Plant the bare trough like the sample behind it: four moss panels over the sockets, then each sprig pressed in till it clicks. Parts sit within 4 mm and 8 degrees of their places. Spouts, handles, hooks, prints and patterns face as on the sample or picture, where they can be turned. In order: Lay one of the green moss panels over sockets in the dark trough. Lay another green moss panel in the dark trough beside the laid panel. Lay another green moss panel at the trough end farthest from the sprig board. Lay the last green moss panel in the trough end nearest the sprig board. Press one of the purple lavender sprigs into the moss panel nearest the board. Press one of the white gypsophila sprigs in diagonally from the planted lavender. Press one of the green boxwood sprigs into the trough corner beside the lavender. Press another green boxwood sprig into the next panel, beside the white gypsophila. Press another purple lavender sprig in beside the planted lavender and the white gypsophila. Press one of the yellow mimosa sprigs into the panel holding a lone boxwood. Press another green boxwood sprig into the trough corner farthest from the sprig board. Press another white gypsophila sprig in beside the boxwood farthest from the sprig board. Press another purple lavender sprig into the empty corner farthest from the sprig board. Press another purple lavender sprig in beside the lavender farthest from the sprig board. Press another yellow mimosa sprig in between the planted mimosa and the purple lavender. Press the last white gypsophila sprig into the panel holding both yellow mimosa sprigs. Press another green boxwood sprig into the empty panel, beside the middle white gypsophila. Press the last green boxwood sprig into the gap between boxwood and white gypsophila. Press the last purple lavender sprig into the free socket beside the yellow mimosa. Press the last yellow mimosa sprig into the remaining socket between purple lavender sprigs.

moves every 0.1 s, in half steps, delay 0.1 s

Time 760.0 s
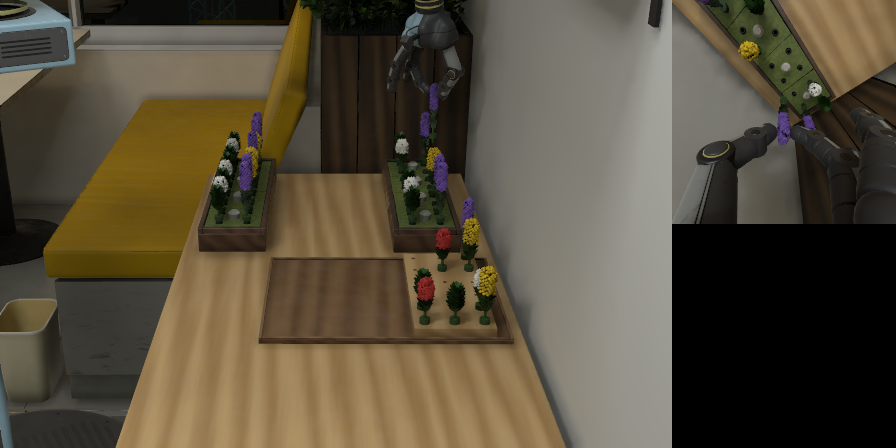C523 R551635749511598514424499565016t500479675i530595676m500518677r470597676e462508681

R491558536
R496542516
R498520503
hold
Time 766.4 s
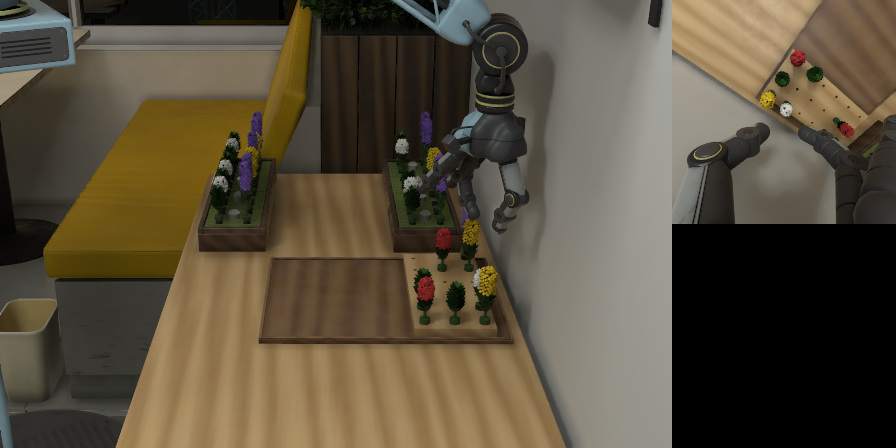C523 R562649593500600501443499582038t500469676i530625657m500530678r470622659e461525607

R503560463
R502542485498502499500
R499520497
hold
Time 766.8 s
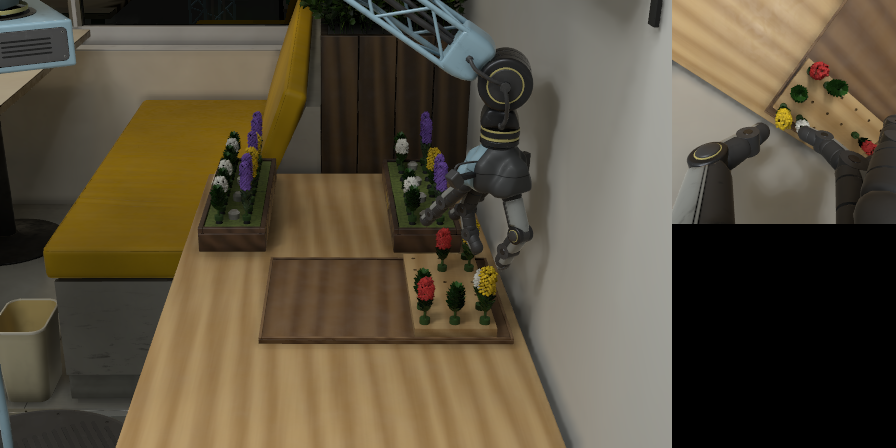C523 R563658588499600500444499583038t500469676i530625657m500530678r470622659e462534606

R500500500
hold
hold
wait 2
R502510501
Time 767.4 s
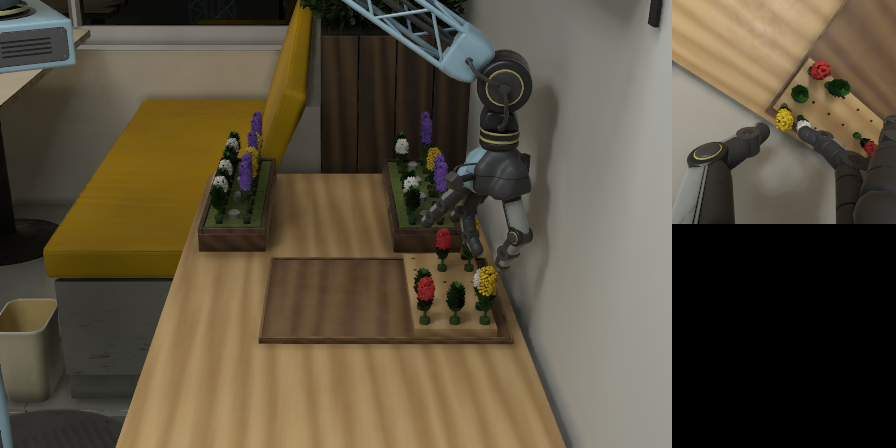C523 R563658588500600500444500583038t500469676i530625657m500530678r470622659e462534606

R502522504
R502536504
R501540503
R500532500
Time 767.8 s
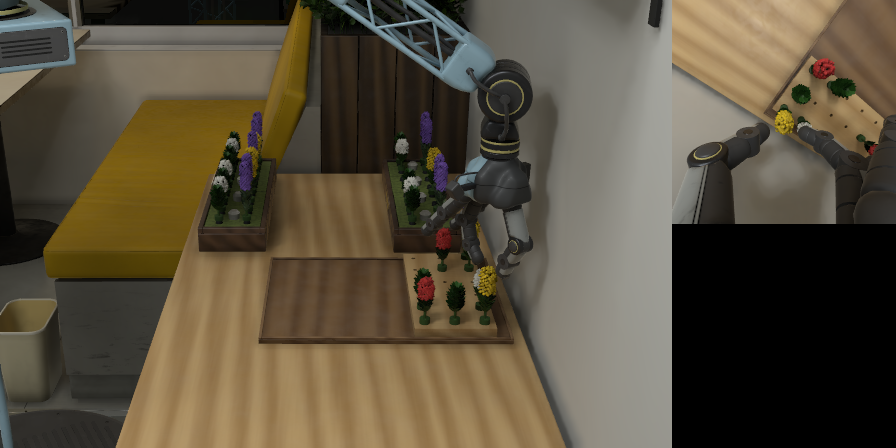C523 R563664588499600500444500583038t500469676i530625657m500530678r470622659e463540606

R500522500t500501500m500499500r500503498
R500512500t500504500m500496500
R499506502
R500502500t500504500m500496500
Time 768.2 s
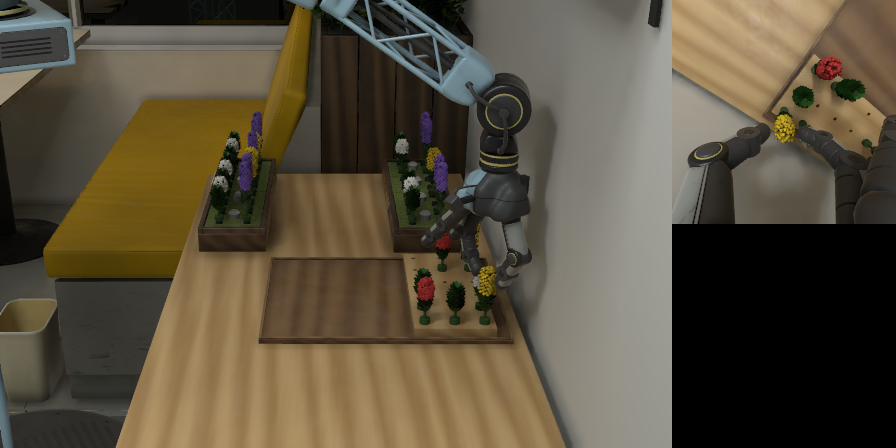C523 R563667588499600500444500583033t500471675i530625657m500527678r470624657e464542607

Rt500504500m500496500
Rt500501500m500497500
R500498500t500504499i500497502m500492498r500495504
R497488501t500508497i500493506m500487495r500493506
R499470502i500493506m500486495r500493506
